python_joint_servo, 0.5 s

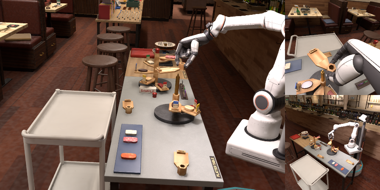R joints 25 -15 118 27 62 -45, 533 -28 298, 6 47 -88, 99 -12 0, 13, tips 22 43 176, 23 89 178, 9 64 89, -14 61 79, -31 60 72. Torso joints 413. Base. Camera -89 1497 789, 45 -80 -39, -86 -51 5
arm.servo_j([0.439, -0.256, 2.059, 0.467, 1.081, -0.785])
arm.gripper.move(0.013)
arm.move_thumb(0.022, 0.043, 0.176)
arm.move_index(0.023, 0.089, 0.178)
arm.move_middle(0.009, 0.064, 0.089)
arm.move_ring(-0.014, 0.061, 0.079)
arm.move_little(-0.031, 0.060, 0.072)
torso.move(0.413)
base.move(0.000, 0.000, 0.000)

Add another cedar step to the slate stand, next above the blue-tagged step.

arm.servo_j([0.358, -0.289, 2.125, 0.508, 0.981, -0.702])
arm.gripper.move(0.000)
arm.move_thumb(0.026, 0.068, 0.168)
arm.move_index(0.026, 0.065, 0.169)
arm.move_ring(-0.014, 0.062, 0.079)
